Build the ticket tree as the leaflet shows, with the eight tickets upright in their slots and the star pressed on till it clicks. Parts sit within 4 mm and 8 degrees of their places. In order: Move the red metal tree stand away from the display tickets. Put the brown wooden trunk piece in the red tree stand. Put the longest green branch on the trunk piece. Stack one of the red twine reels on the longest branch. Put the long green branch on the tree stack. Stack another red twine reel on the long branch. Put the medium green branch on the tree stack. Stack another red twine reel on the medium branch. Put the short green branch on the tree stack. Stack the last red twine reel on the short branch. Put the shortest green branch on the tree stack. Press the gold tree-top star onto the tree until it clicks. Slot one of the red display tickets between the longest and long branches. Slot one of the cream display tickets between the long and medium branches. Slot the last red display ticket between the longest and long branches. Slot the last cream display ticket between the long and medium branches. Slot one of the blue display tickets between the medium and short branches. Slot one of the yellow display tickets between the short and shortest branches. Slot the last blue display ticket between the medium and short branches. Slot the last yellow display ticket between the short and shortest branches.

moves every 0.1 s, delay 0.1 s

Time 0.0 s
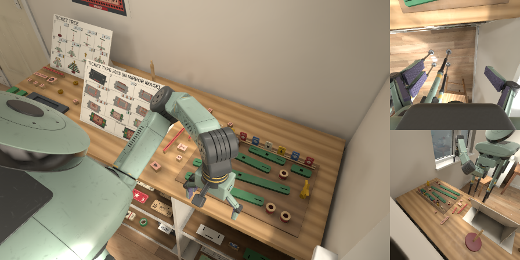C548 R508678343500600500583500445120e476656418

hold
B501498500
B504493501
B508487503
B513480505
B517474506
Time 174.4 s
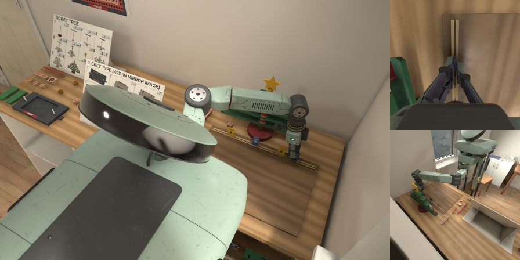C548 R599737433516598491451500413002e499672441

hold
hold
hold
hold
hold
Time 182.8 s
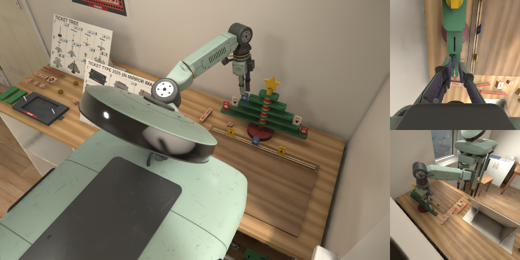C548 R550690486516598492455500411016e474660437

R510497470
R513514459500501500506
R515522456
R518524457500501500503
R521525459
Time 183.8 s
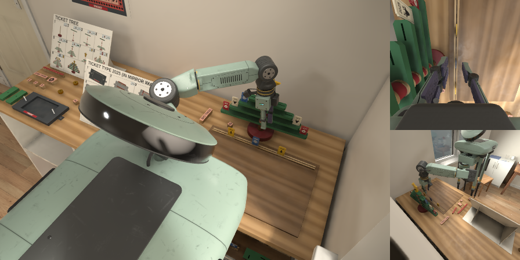C548 R573713446515599492452500412032e474663438

R536527478e530508507
R535525482
R531521486500501499500
R521514491
hold
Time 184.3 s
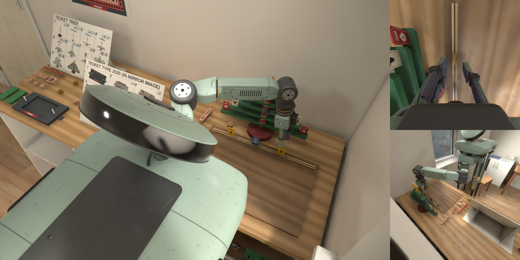C548 R588724439515599492451500413034e489667440

R501501500500500500503
hold
hold
hold
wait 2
R497510502500500499479
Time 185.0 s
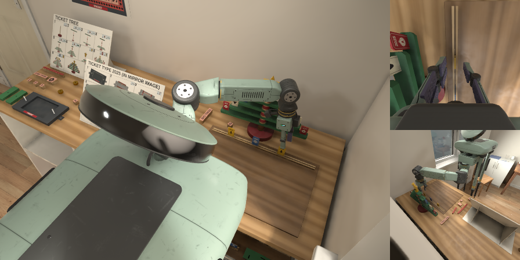C548 R589724439515599492451500413037e489667440

R494520503
R494526503
R497524502
R499519500
R500512500
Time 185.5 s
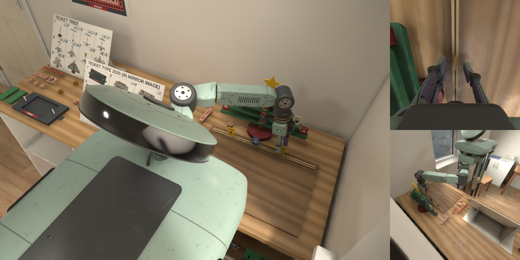C548 R586735440516598491451500413037e487672442

hold
hold
R500500500500500500477
hold
hold
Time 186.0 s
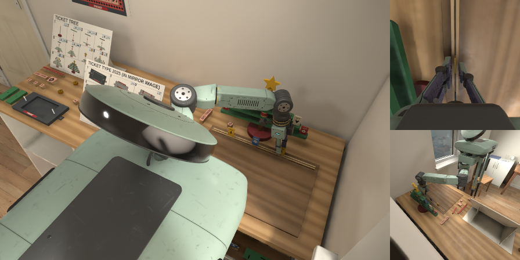C548 R586737440516598492451500413009e487673442

hold
hold
hold
hold
hold
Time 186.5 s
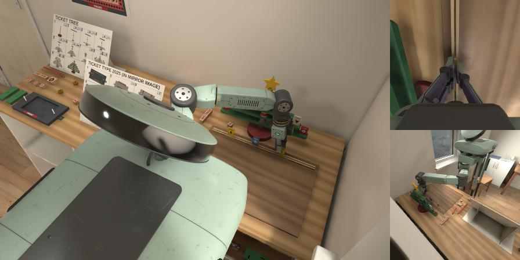C548 R587737440516598492451500413002e487673442

hold
hold
R500492500
R500483500
R497473502
R494466506
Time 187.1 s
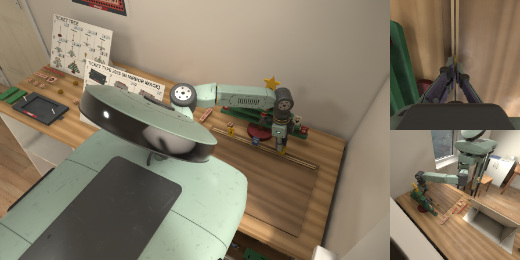C548 R586730440516598492451501413002e486669441

R487462512499499500500
R480462517e484489495
R474462522500498500500e480489494
R472464523e481489494
R472465523500499501500
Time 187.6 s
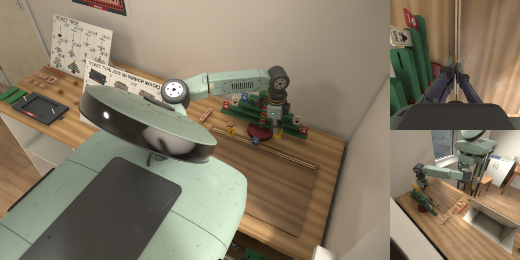C548 R575709449517598492453501412002e477663438

R472464525500499501500
R472464526500498501500
R474465526
R475466529500498500500
R478467532
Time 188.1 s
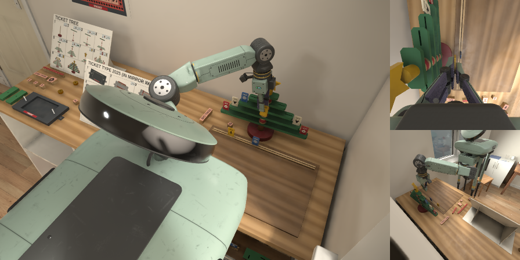C548 R560690464516598492456500410002e471656434

R484470537500499500500
R491477540500498501500
R499493535
R504508527
R504516515
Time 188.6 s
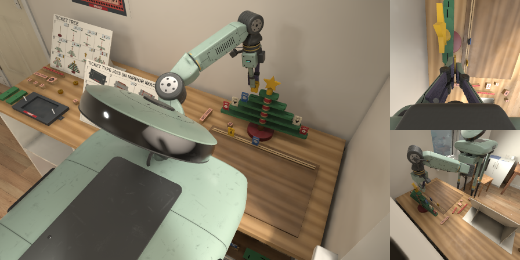C548 R556682482516598491457499410002e481655435

R502517506
R501515501
R501512500
hold
R500502500
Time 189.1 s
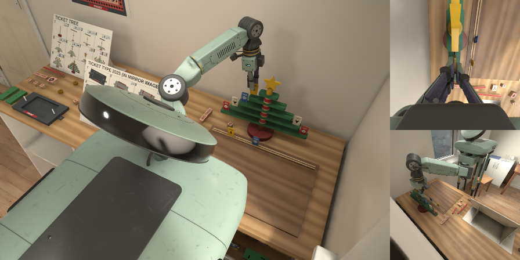C548 R557689483516598492458500409002e479658436

hold
hold
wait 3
R503503500501501500500
R505506499501502500500
R504508499
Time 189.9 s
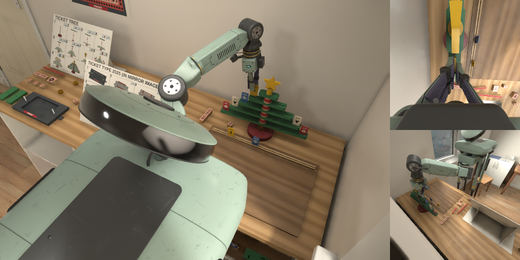C548 R558690483516598493456500410002e479659437

R501508500
R500505501
R501503501
R500502500
R498502499
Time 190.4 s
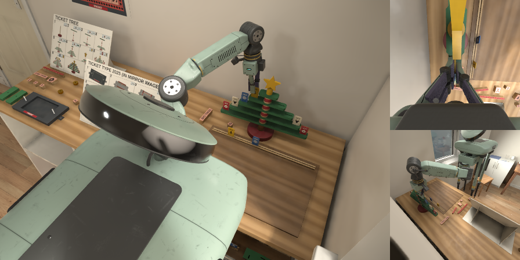C548 R558693483516598493456500410002e479660437

R499502499
R501502500
hold
hold
hold
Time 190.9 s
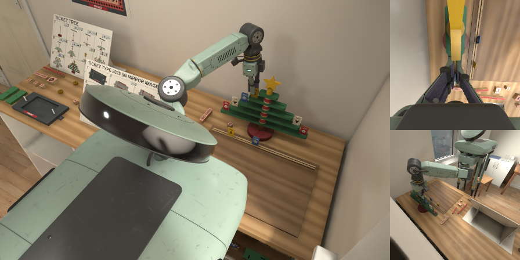C548 R558693483516598493456500410002e479660437

hold
hold
hold
R499500500500500499510
hold
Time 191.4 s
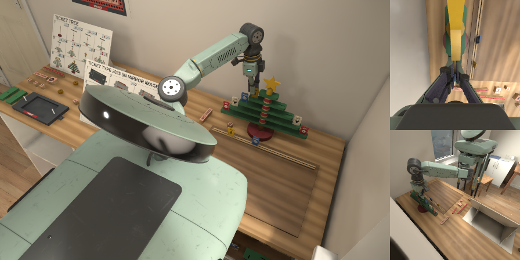C548 R558693483516598493456501410004e478660437

hold
hold
R500492500
R500478500
R500467499500501500500
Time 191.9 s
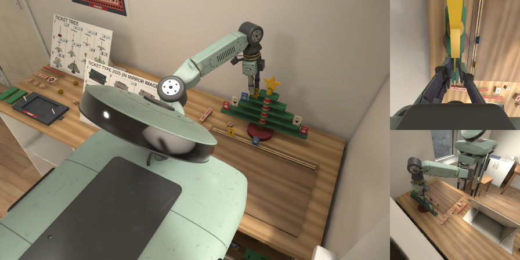C548 R558689483517598493456501410016e479658436

R500463498500504501500
R500471495500508501500
R499488490500514500500
R498502488500518500503
R497507487500519500500
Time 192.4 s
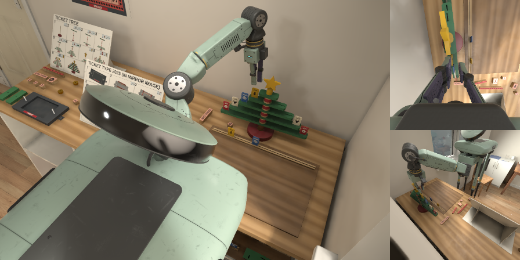C548 R557678480515598490440501420016e483654435

R498507487500520500500
R498507487500520500500
R498507487500519500500
R498507487500519500500
R498507487499519500500
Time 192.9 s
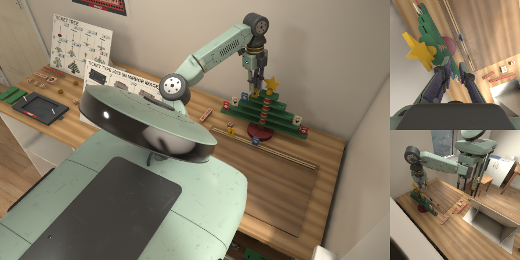C548 R556682472510598486415501447019e480657436

R498507487499519500500e498509504
R498507487500520500503e498509504
R498507488500519500500
R497507487500519501500
R498507487500519500500
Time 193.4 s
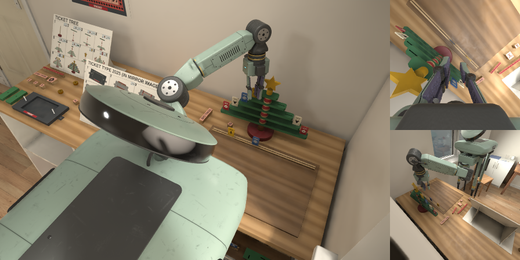C548 R555686465503599483401501485022e479661437

R498507488500519500500
R498507488500519500500
R498507487500519500500e497501500
R498507487499519500503e497498499
R497507488499519500500e497498499
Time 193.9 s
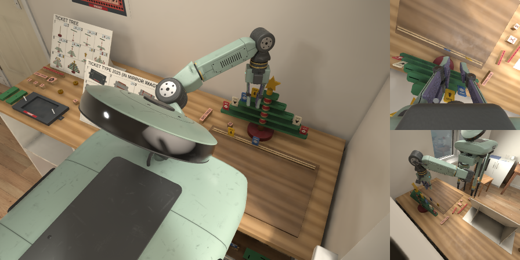C548 R554690458498598483402501518022e477662438

R498507488500519500500e498500500
R498507488500519500500e498498499
R499508490500519500500e498493497
R500509491500519500500e499496498
R500509492500519500500
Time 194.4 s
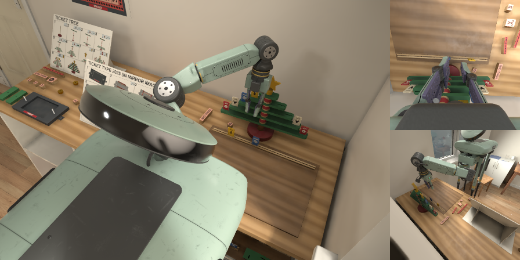C548 R553694453492599485414501551025e475661437

R501510494500519500503
R502510495500520500500
R503511497500519500504e504503502
R504512498500519500500e501495498
R504513499500519500500e503497499
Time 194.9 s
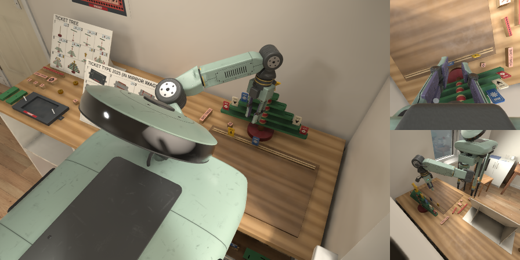C548 R554700450487599489438501579029e477662438

R504513500500519500500
R505513502500519500500
R505513502500519500500
R505513501500519500503e504504502
R505514501501519500500e503496499
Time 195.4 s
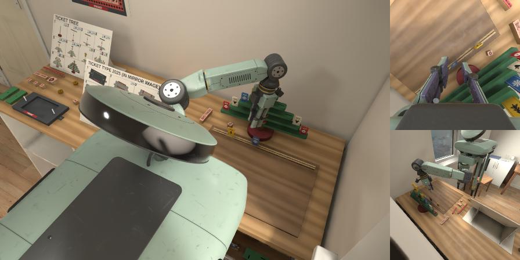C548 R557708451483598495474501597031e480665439

R505513502501519499500e502497499
R505513502500519499500
R505514502500519500500
R506514501500519500500
R506513501500519500500
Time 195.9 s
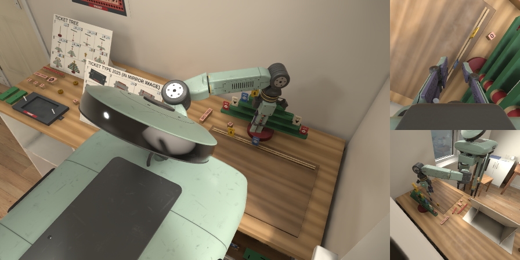C548 R560715452483599501506500600032e481667440

R505513501500519500503
R505513502500519500500
R505513502501519499500
R505513501500517499500e499503501
R504510501500514500500e500493498
